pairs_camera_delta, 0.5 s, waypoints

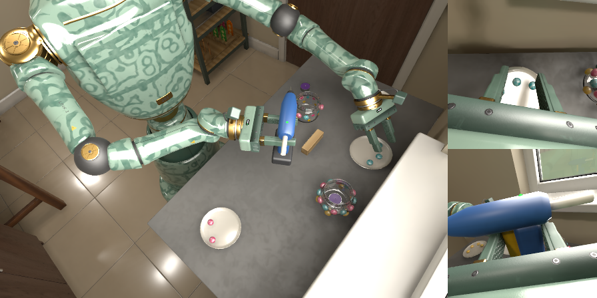R 166 -43 695, 97 9 -23, -20 85 -49, 50. L 458 -17 812, 46 85 26, -84 51 -18, 44. Base. Camera 1625, -16 -51 -84

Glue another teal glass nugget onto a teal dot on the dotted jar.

R: position x=+0 y=-1 z=+0 rotation rx=+0.0 ry=+0.1 rz=-0.1 grip=-2 | L: position x=+5 y=+7 z=+4 rotation rx=-0.1 ry=+1.5 rz=-0.6 | base forward=+0 left=+0 turn_left=+0.0
